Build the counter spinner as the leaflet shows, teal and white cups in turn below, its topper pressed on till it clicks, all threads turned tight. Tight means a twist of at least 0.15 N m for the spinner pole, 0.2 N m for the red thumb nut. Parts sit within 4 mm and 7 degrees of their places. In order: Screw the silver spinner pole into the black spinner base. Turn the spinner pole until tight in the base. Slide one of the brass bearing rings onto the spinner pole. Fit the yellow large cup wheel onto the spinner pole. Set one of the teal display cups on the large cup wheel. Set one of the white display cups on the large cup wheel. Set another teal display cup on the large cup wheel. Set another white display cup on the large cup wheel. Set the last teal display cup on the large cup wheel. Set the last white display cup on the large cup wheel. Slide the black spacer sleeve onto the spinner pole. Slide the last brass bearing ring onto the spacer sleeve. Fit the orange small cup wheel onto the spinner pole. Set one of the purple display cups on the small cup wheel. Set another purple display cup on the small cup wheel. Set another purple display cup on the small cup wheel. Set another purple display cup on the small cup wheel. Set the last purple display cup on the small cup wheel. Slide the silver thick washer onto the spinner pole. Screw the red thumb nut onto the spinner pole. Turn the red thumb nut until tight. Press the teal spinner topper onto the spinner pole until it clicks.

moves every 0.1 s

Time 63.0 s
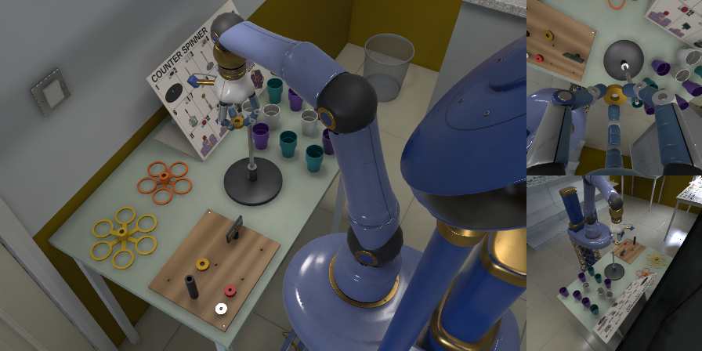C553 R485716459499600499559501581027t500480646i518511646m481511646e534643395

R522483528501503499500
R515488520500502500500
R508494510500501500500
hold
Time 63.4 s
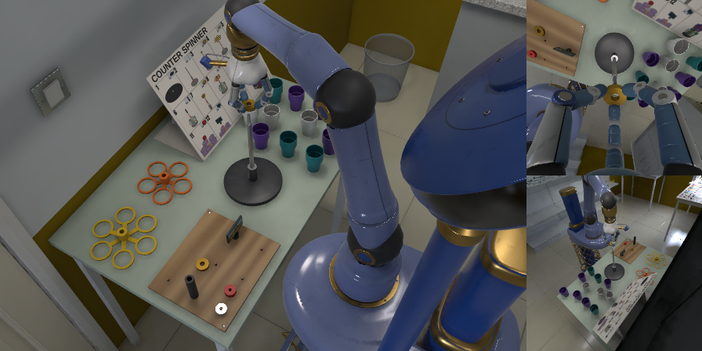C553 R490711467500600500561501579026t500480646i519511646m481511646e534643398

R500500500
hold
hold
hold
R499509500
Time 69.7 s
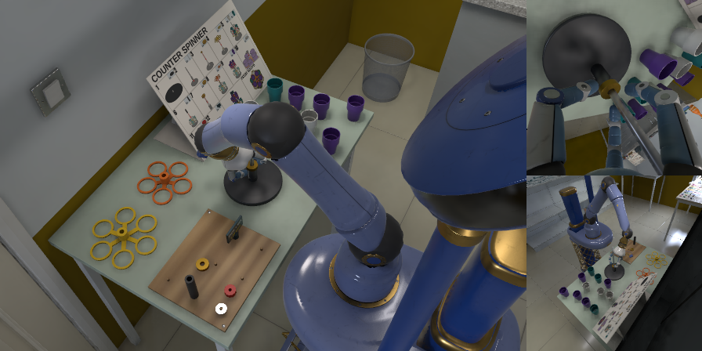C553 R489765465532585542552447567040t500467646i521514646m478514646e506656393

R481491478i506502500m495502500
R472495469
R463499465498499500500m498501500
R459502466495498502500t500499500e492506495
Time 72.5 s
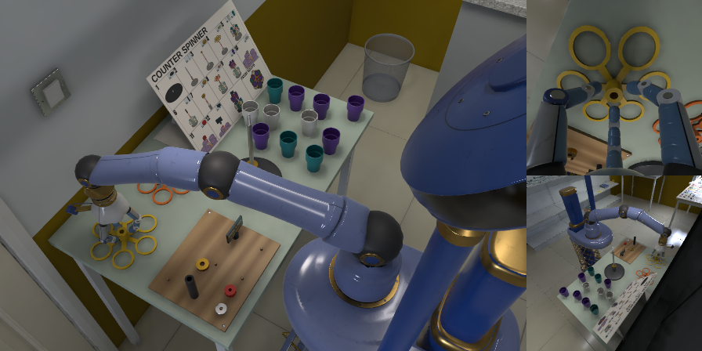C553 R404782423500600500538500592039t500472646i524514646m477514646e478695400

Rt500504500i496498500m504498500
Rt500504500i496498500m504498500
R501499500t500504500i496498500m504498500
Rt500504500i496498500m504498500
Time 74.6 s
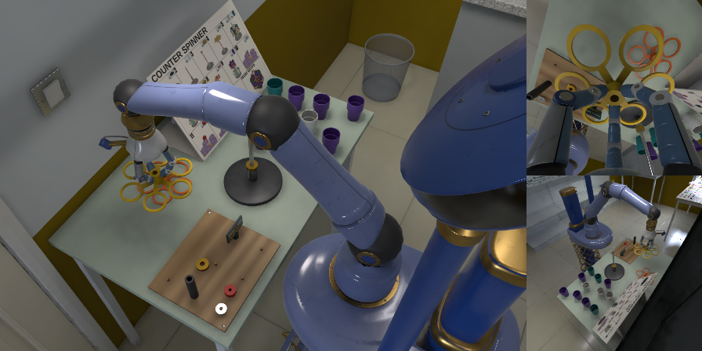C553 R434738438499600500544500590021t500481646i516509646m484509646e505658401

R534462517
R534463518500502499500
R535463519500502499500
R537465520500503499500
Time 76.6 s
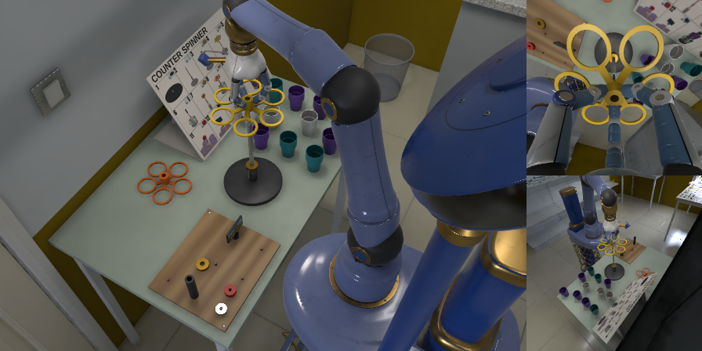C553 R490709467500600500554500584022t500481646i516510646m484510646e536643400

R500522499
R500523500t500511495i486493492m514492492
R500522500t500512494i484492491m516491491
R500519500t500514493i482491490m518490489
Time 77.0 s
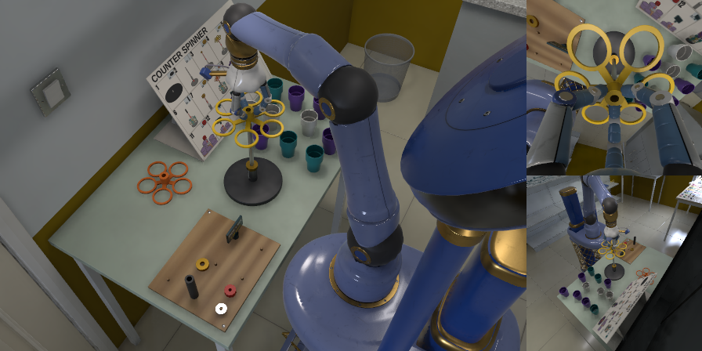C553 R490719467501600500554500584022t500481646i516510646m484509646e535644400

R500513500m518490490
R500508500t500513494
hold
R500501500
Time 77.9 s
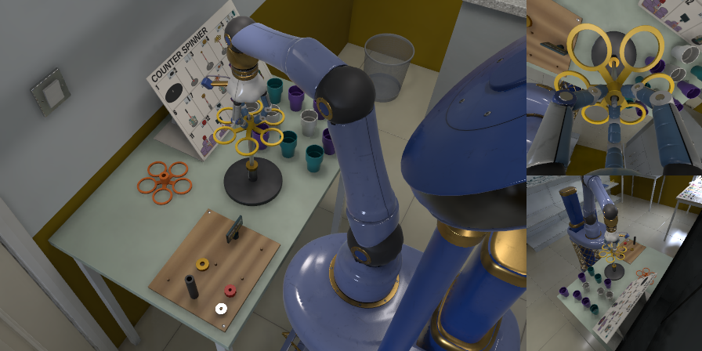C553 R490726467501600500554500584021t500481646i516510646m484509646e534644401

R500517500i488494494m513494493
R500510500t500508496i488494494m512494494
Ri489494494
R500500500t500507497i489494495
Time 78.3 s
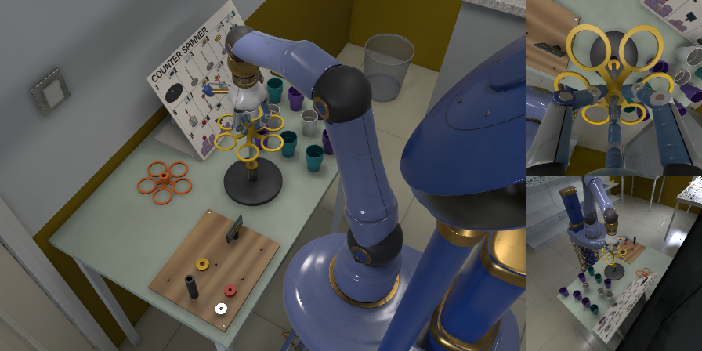C553 R490731467501600500554500584022t500481646i516510646m484510646e533645402

Rm511494495
Rt500497499i489495495
Ri493497497m507497497
Rt500497499
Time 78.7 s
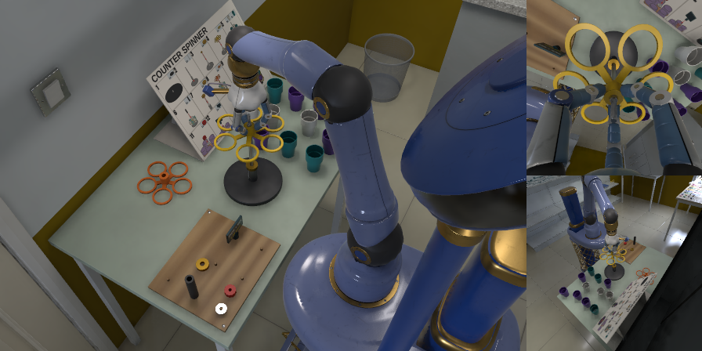C553 R490731467501600500554499584024t500478645i516509646m484509646e533645402

Rt500496499
hold
Rt500494500
Rt500493501m506498497
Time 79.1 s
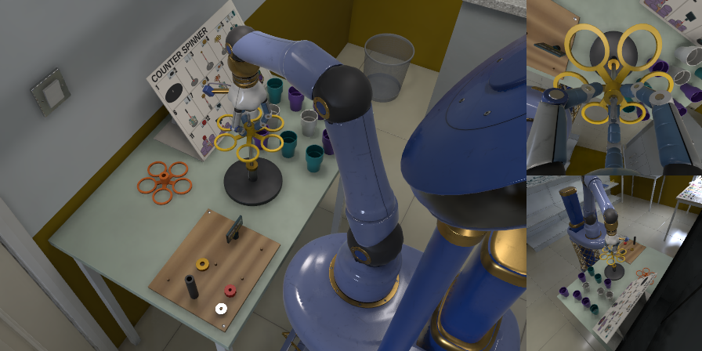C553 R490731467501600500554499584027t500472645i516509646m484509646e533645402

hold
hold
hold
R500502499506500496500
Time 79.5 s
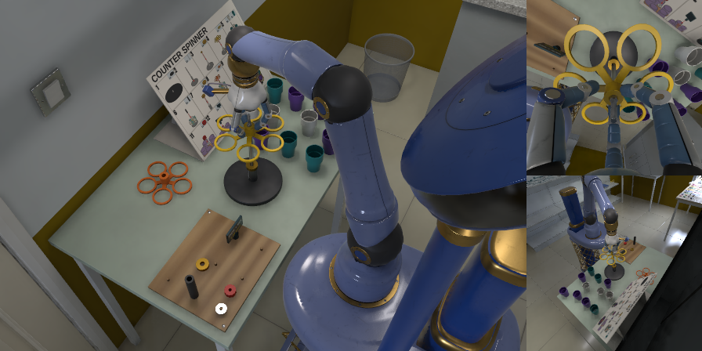C553 R490731467501600501554499584030t500468645i516508646m483509646e533645402

R499505498512500492500
R498506497516500490500
R498507497517500490500
R498509497517500490500
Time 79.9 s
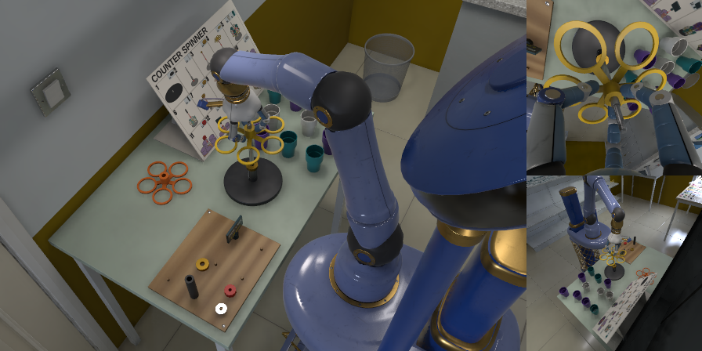C553 R490734466515596522552473581030t500468645i516509646m483509646e532644397

R498511497517500489500
R498514497517500489500
R499518498516500490500
R499526498510500494500
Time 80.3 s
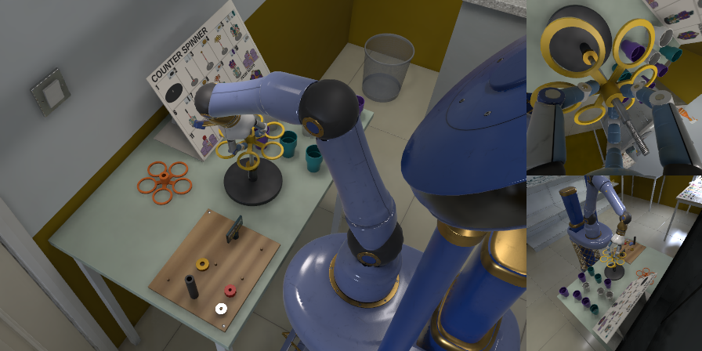C553 R490740466528586543547449572030t500468645i516509646m483509646e526645394

R499534499504500497500e482508507
R499538500
R499538500
R499534499
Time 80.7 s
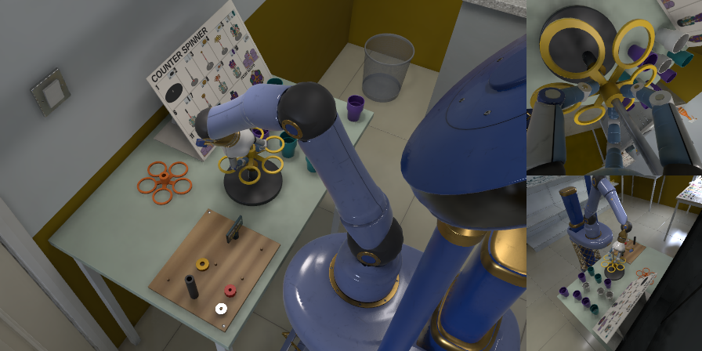C553 R490756466530585544546447571031t500468645i516509646m483509646e518649397

R500528499
R500520499
R499513499
R500507499
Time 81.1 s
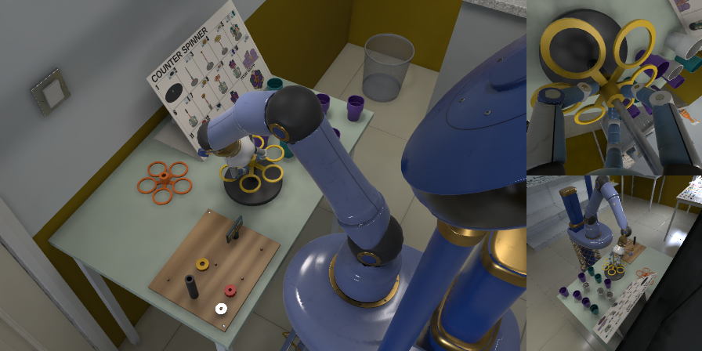C553 R490763466530585544546447571031t500468645i516509646m483509646e513652399

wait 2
R500500500
Ri495498498m505498498
Ri498499499m502499499
Ri501500500m499500500
Rt500498500i501501500m499501500
Rt500497500i502501500m498501500
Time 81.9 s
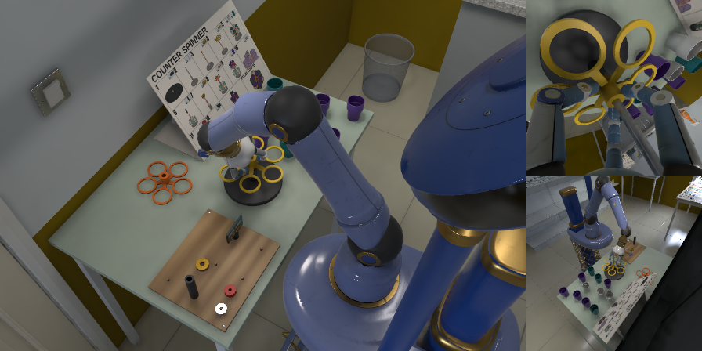C553 R490764466530585544546447571033t500468645i517510646m482510646e513652399

R500500500t500496500i502501500m498501500
Rt500494500i506504500m494504500
Rt500489501i516509500m485509500
Rt500487501i518510500m483510500
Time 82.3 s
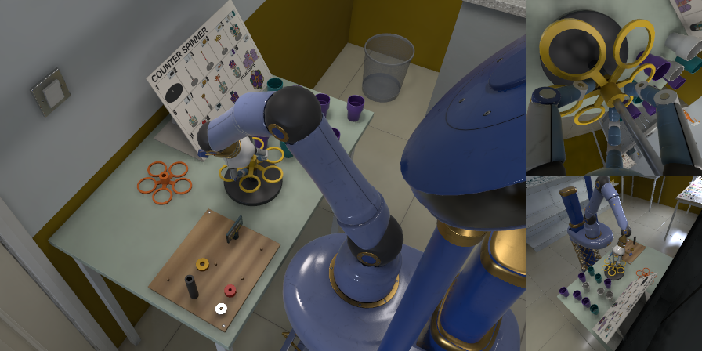C553 R490764466530585544546447571047t500460646i523514646m476514646e513652399

Rt500491501
Rt500496500i508504500m493504500
Rt500497500
R499499499t500496500
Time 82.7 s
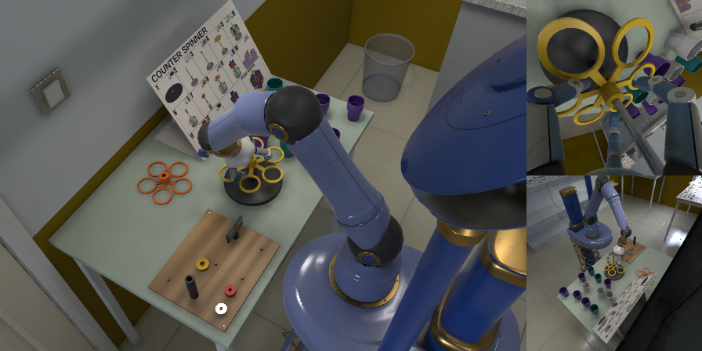C553 R490764466530585544546447571071t500455646i537521646m463521646e513652399

R499491500
R499483499
R497480495t500499500
R493482488t500503500
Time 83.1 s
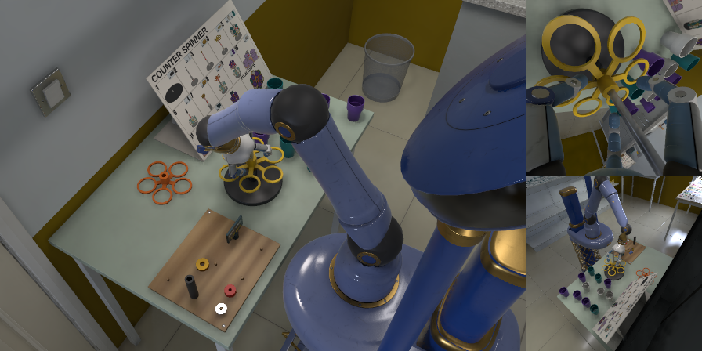C553 R489758465529585544546447571074t500451646i537522646m463521646e516650397

R486481479501501501500t500504500
R481479474501502501500t500505500
R484478479500505503500
R491478490498508506500
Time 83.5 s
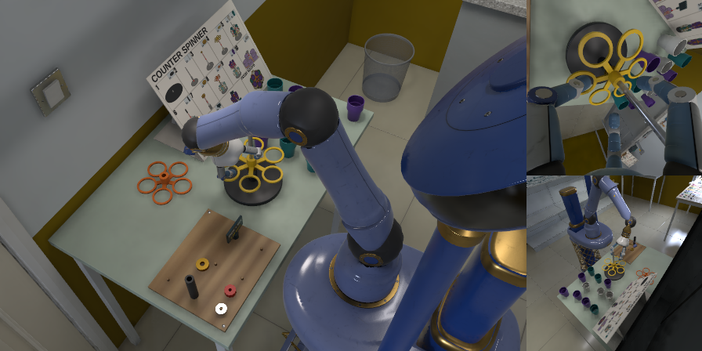C553 R483750456529585544549448569071t500456646i537522646m463521646e519648393

R501477508494511511500
R510477522489514515500
R517479532484518518500
R521483537481520519500
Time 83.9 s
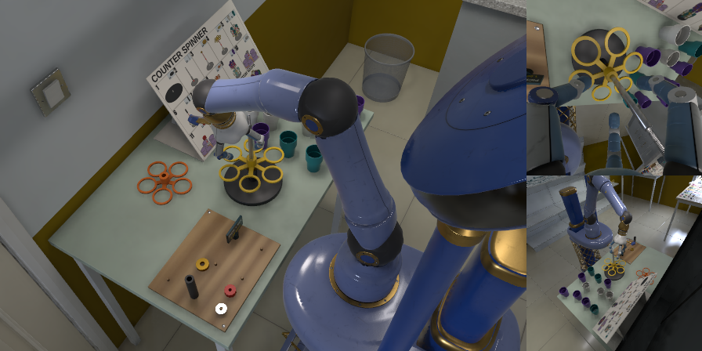C553 R485741463518595526571469563071t500457646i537522646m463521646e527645396

R525491539481522518500
R529501540483523515500
R532515537490522510500
R533526533496521505500
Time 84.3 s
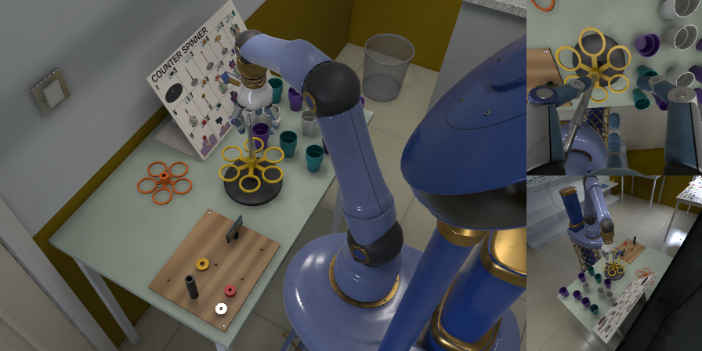C553 R496741478501600501592499540071t500457646i537522646m463521646e529648409

R532534528499519501500
R531537525500518500500
R529537522500516500500
R527535519501514500500
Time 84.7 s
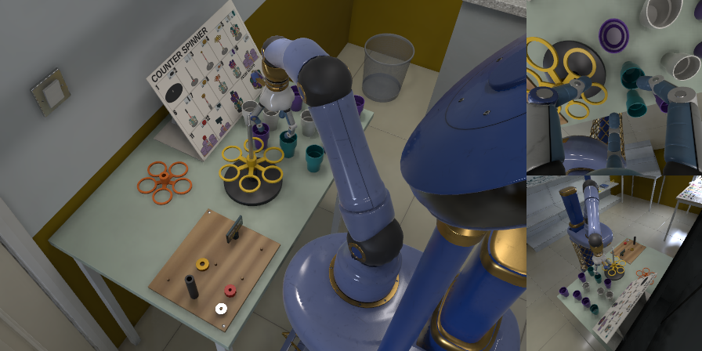C553 R509756489500600499599500514071t500457646i537522646m463521646e527654420

R520528514501511500500
R514520510501507500500
R507510505501504500500
hold
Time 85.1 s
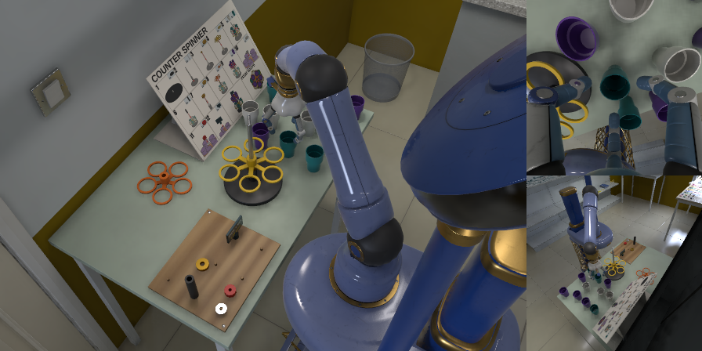C553 R516765493500600500600500502071t500457646i537522646m463521646e526658426

hold
R500499500
R501501500t500503500i498499500m502499500
R501507500t500505500i496498500m504498500
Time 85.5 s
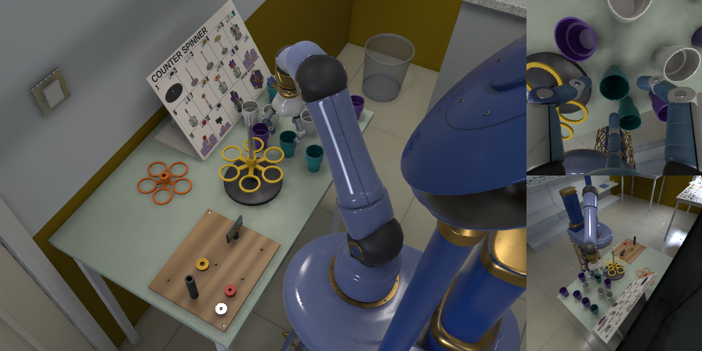C553 R516765493500600500600500502070t500457646i537521646m463521646e526658425

R501514499
R501518499t500505500i496498500m504498500
R500517500t500505500i496498500m504498500
R500510500t500505500i496498500m504498500
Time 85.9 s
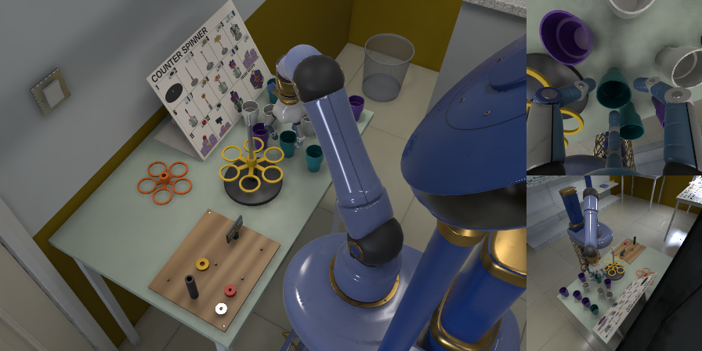C553 R516771493500600500600500502059t500463646i533519646m467519646e525660428

R500503500t500505500i496498500m504497500
Rt500505500i496498500m504497500
Rt500505500i496498500m504498500
Rt500505500i496498500m504498500
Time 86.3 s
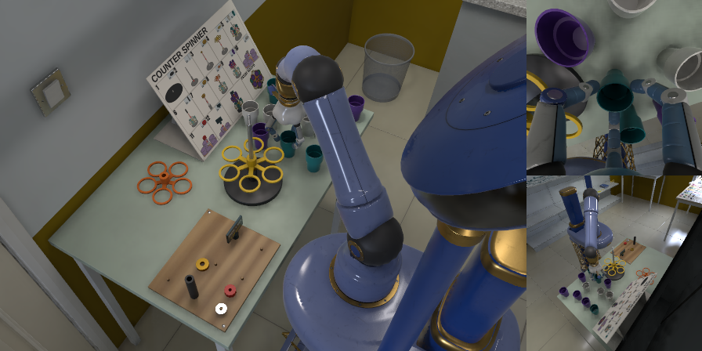C553 R516772493500600500600500502049t500469647i529517646m472516647e525660428

Rt500501500i500499500m501500500
Rt500503499i496497499m505497499
R500498500t500507498i491494497m509494497
R500488499t500509497i488493496m511493496
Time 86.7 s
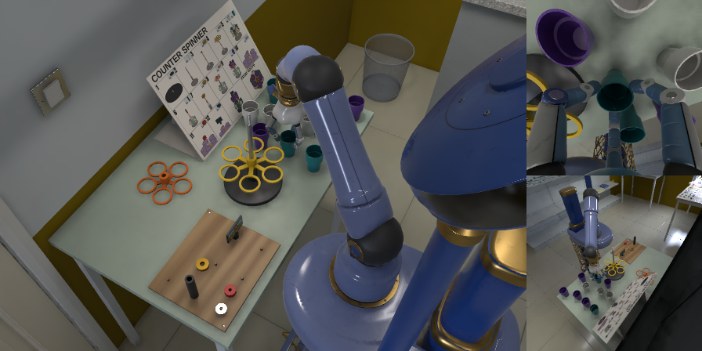C553 R516772493500600500600500502046t500470647i528516646m473516647e525660428

R501476498500499500500i489494496
R503463492500497500500
R505454484500495500500
R506453472500492499500
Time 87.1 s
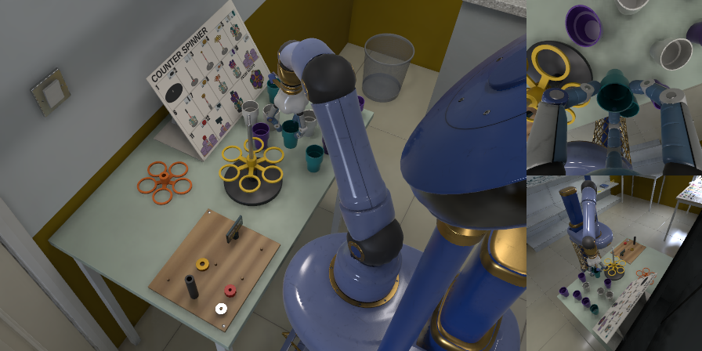C553 R517755488500600501600500507046t500470646i527516646m473515646e529653420

R505458462499489499500
R496465456499488500500
R486470453499489500500
R474476453499492499500
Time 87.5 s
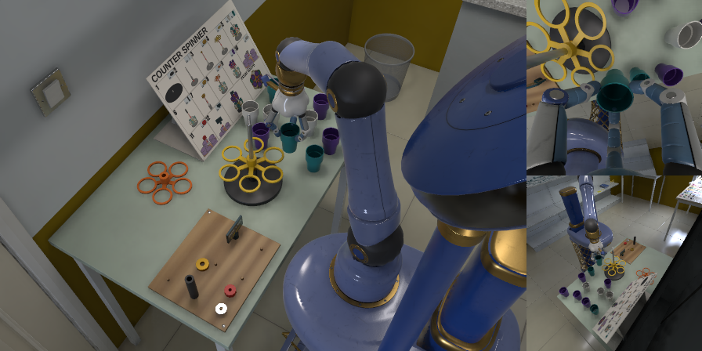C553 R514741470500600501597500523046t500470646i527516646m473515646e538643403

R466482456
R459489459498502500500
R456496463498507500500
R460510470499511500500
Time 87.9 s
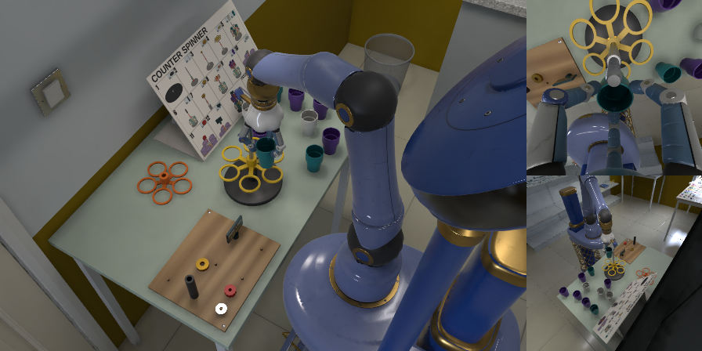C553 R497738454500600500598499518046t500470646i527516646m473515646e541641394

R467521478499513500500
R478525488499511501500
R486522495500509501500
R494513499
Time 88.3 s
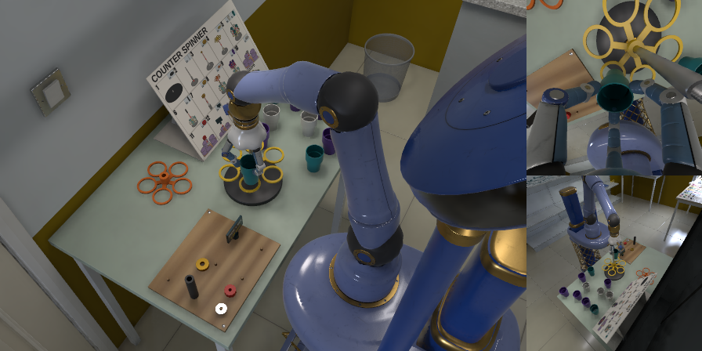C553 R489747449501600500600499503046t500470646i527516646m473515646e534643396

hold
R500500500
hold
hold
hold
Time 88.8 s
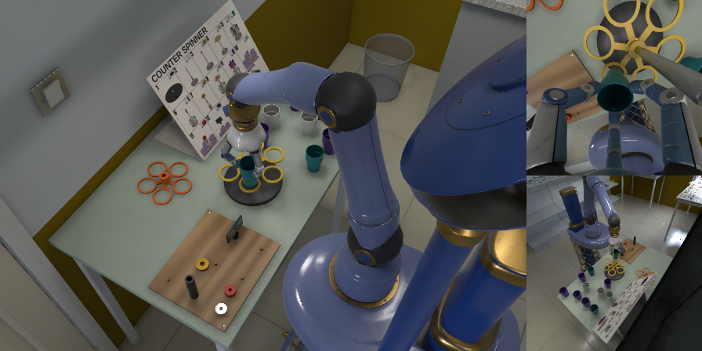C553 R489748449500600500600500503046t500470646i527516646m473515646e534643396

R499509500
R498520499
R498526499
R500525500e491505511
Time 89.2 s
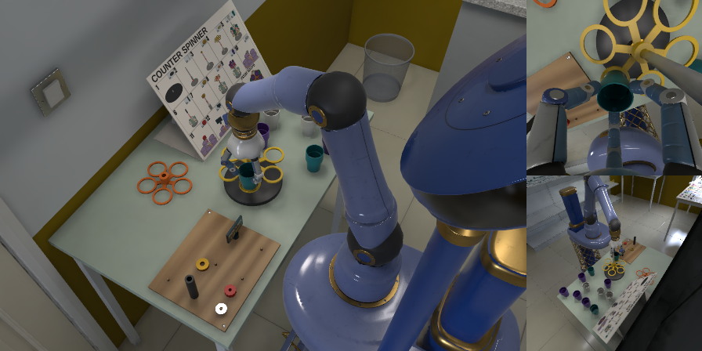C553 R488756449500600500600500503046t500470646i527516646m473515646e530644398

R501521500
R500515500
hold
R500502500
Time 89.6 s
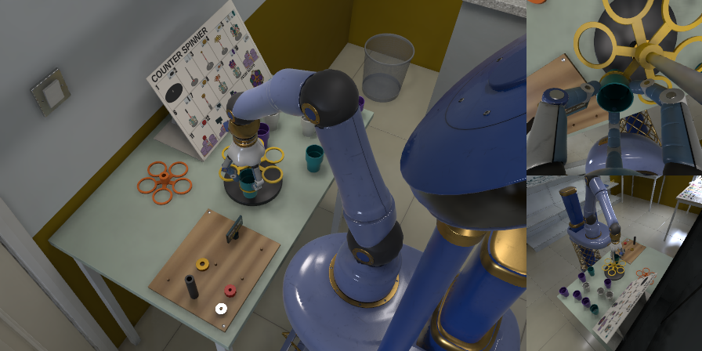C553 R488761449500600500600500503046t500470646i527516646m473515646e528646401

hold
hold
R500499500t500506498i493495498m508496497
R500497500t500502499i498498499m503498499
R500489500t500499500i501500500m499500500
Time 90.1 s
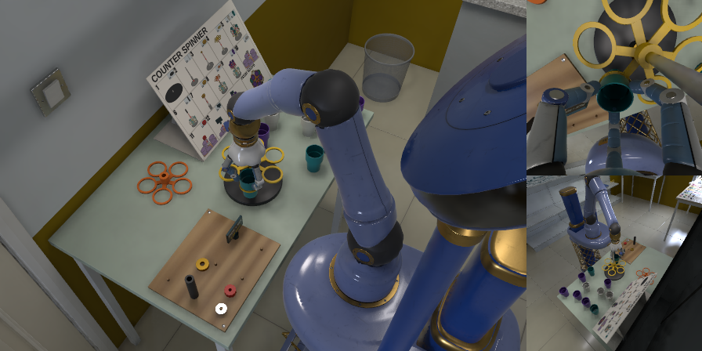C553 R488761449500600500600500503046t500470647i528516646m473516646e528646401

R500480500t500499500i501501500m499501500
R501470500500501500500t500498500i501501500m498501500
R502463500500502500500t500498500i502501500m498501500
R506460501500504500500t500494500i505503500m495503500
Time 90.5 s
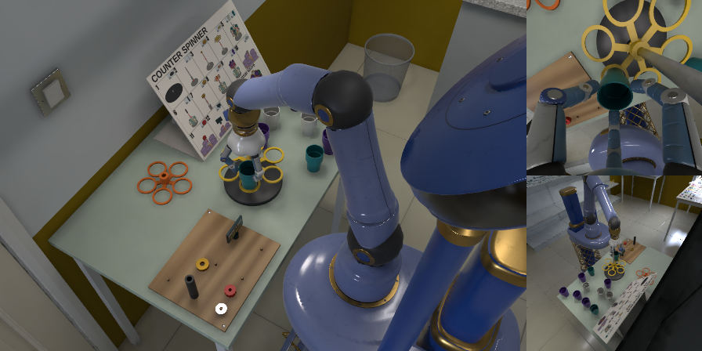C553 R489750449500600500600500502051t500468647i529517646m471517647e533643397

R510461505499505500500t500489500i509505500m491505500
R510471514i507504500m493504500
R508482525500499499500
R505493538500494499500
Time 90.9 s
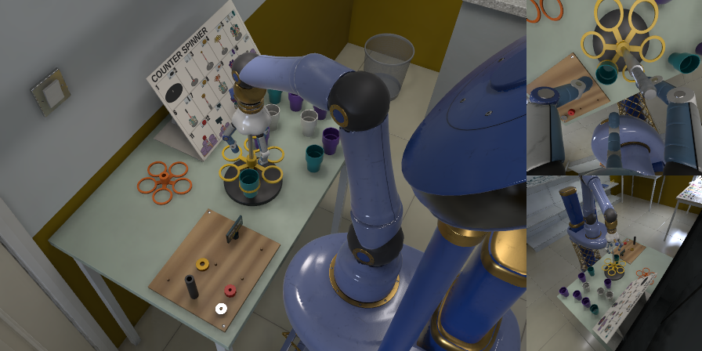C553 R492737455500600500600500498069t500457647i537521646m463521647e538642395

R505500548500490499500m499501500
R506507553500488500500
R507511553501487500500
R509517552501487500500
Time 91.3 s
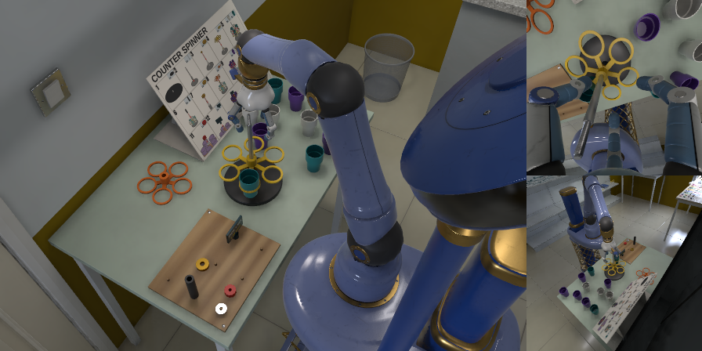C553 R495739475500600499599500514070t500457647i537522646m463522647e530647408

R510522551501488500500
R510525549501488500500
R509527548501487500500
R509529547501487501500
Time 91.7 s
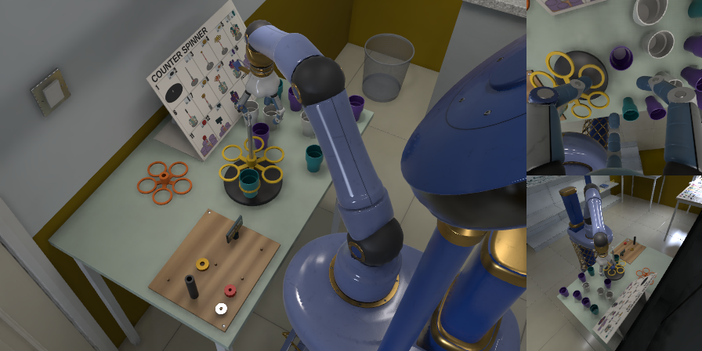C553 R499749496501600499595500532071t500457647i537522646m463522647e524658425

R509530546501487501500
R509529544501488501500
R507527540501489500500
R505522532502491500500
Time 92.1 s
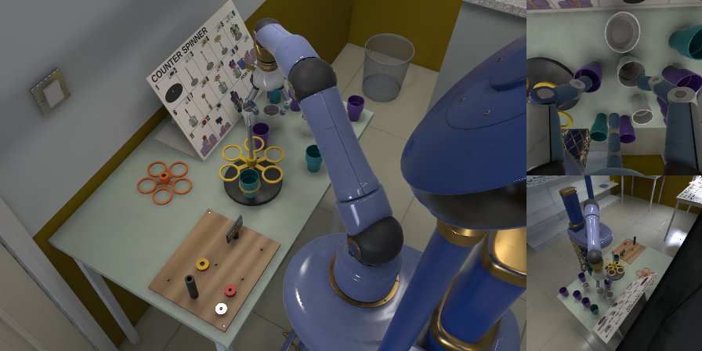C553 R503760514500600499588500548071t500457647i537522646m463522647e524673441

R504516523502494500500
R502508512501497501500
hold
hold
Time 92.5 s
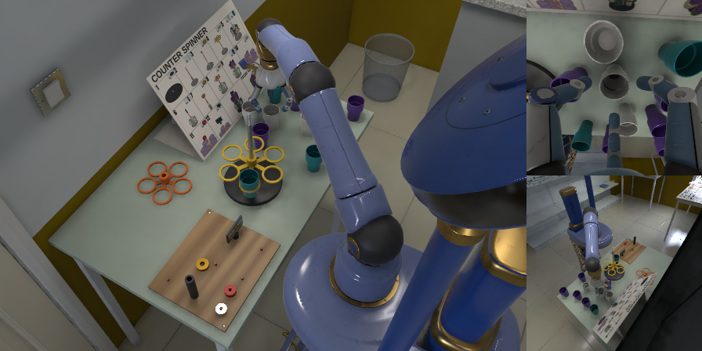C553 R504765521500600499585500553071t500457647i537522646m463522647e525679446

hold
hold
R500507500t500503500i498499500m502499500
R500515501t500505500i496497500m504498500
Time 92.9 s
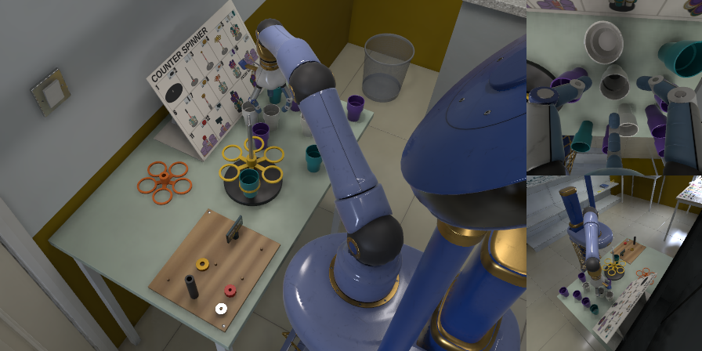C553 R504766521500600500585500553070t500457647i537522646m463522647e525679446

R500519501t500505500
R500518500t500505500i496498500m504497500
R500510500t500505500i496498500m504497500
Rt500505500i496498500m504497500
